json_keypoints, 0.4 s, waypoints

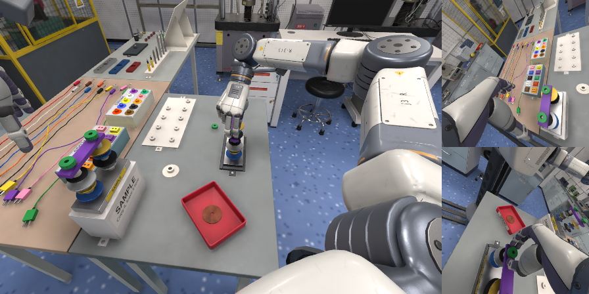R 482 -366 139, 0 0 -100, -51 86 0, 27, tips 15 26 124, 24 67 125, 6 69 126, -10 42 56, -22 42 51. L 524 63 328, 0 0 -100, -100 0 0, 96, tips 15 12 123, 21 -106 124, 4 -106 125, -13 -107 122, -28 -104 102. Base. Head -36 45. Camera 117 -48 539, 58 -42 -70, -58 -81 0
{"right": {"points": [481.2, -365.8, 259.1, 493.7, -385.9, 139.1, 469.4, -345.3, 139.1], "thumb": [14.7, 26.1, 123.9], "index": [24.2, 67.5, 125.3], "middle": [6.5, 69.3, 125.7], "ring": [-9.8, 42.4, 56.2], "little": [-21.9, 41.6, 51.4]}, "left": {"points": [524.0, 63.2, 448.2, 466.0, 63.2, 328.1, 582.0, 63.3, 328.2], "thumb": [15.1, 12.0, 123.1], "index": [21.1, -105.7, 124.2], "middle": [4.0, -106.2, 125.3], "ring": [-12.5, -106.9, 121.6], "little": [-28.1, -104.4, 102.2]}, "base": [0.0, 0.0, 0.000], "head": [-0.622, 0.777]}

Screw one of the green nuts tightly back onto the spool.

{"right": {"points": [481.2, -364.7, 259.1, 506.3, -366.3, 139.3, 458.0, -363.1, 138.9], "thumb": [14.7, 25.1, 123.9], "index": [24.2, 68.5, 125.3], "middle": [6.5, 69.4, 125.6], "ring": [-9.8, 40.4, 62.2], "little": [-21.0, 38.4, 56.0]}, "left": {"points": [523.8, 63.2, 448.1, 465.8, 63.2, 328.1, 581.8, 63.2, 328.2]}, "base": [-0.1, -0.1, 0.000]}
